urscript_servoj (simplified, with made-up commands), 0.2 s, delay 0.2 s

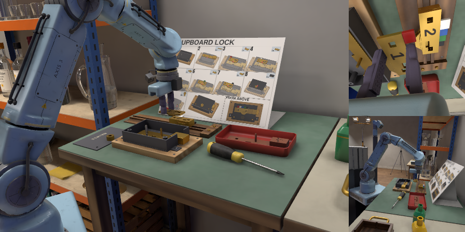R joints -17 24 9 97 -23 68 69, 517 199 82, 1 0 -100, 87 50 1, 29. Torso joints 385. Base. Camera 124 -684 375, 40 86 -32, 90 -44 -7
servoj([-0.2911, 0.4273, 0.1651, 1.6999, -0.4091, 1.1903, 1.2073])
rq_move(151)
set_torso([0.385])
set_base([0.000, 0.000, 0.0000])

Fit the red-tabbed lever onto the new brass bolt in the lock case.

servoj([-0.2624, 0.2510, 0.1605, 1.9871, -0.3421, 1.0590, 1.2389])
rq_move(252)
set_base([0.000, 0.000, -0.0002])
